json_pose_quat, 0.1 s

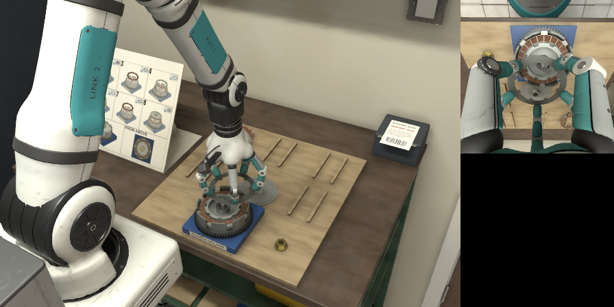R 470 -12 127, 1 0 -100, 81 59 1, 88, tips 0 -52 146, 53 -17 146, 32 42 147, -30 41 146, -49 -17 146. Base. Camera -191 -444 845, 65 43 -63, 51 -86 -5
{"arm": {"position": [0.470, -0.012, 0.127], "rotation": [0.006, 0.452, 0.892, 0.001], "gripper": 0.088, "thumb": [0.000, -0.052, 0.146], "index": [0.053, -0.017, 0.146], "middle": [0.032, 0.042, 0.147], "ring": [-0.030, 0.041, 0.146], "little": [-0.049, -0.017, 0.146]}, "base": [0.000, 0.000, 0.000]}

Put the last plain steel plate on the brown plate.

{"arm": {"position": [0.444, 0.001, 0.111], "rotation": [-0.001, 0.465, 0.886, -0.001], "gripper": 0.073, "thumb": [0.000, -0.039, 0.143], "index": [0.037, -0.012, 0.144], "middle": [0.019, 0.026, 0.143], "ring": [-0.018, 0.026, 0.142], "little": [-0.030, -0.010, 0.142]}}
